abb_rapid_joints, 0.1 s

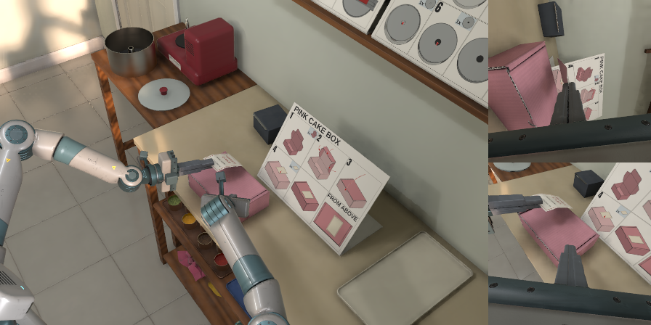R joints 111 37 -92 103 -103 58 43, 741 -76 977, 65 38 -66, 51 -86 0, 0. L joints 120 33 -128 107 0 -37 33, 812 85 966, 89 -44 -15, 15 -3 99, 0. Torso joints 455. Base. Camera -15 -751 2156, 54 45 -71, 64 -77 0
T_ROB_R: MoveAbsJ [110.9,36.6,-91.6,102.6,-103.0,58.3,43.4], vmax, fine, tool0;
T_ROB_R: g_MoveTo 0.0;
T_ROB_L: MoveAbsJ [120.2,33.4,-127.8,107.2,-0.4,-37.0,33.1], vmax, fine, tool0;
T_ROB_L: g_MoveTo 0.3;
Set_torso [455.0];
Set_base [0.0,0.0,0.0];

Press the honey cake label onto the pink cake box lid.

T_ROB_R: MoveAbsJ [108.1,31.1,-91.6,89.4,-100.4,54.3,34.2], vmax, fine, tool0;
T_ROB_L: MoveAbsJ [122.4,30.4,-128.9,110.5,4.5,-39.0,32.7], vmax, fine, tool0;
T_ROB_L: g_MoveTo 0.2;
